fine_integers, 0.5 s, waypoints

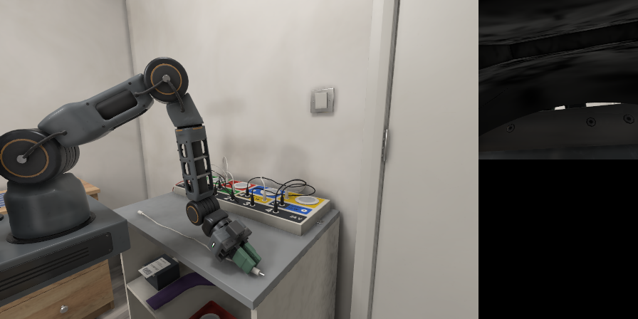R 351 -343 803, 2 -87 -50, 100 2 1, 12. Base. Camera -14 -639 1140, 74 65 -18, 66 -75 -3
35146,-34348,80251,15689,15918,-8999,1243,0,0,0

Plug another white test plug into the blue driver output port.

35297,-34056,82544,15703,15914,-8940,46,19,0,6
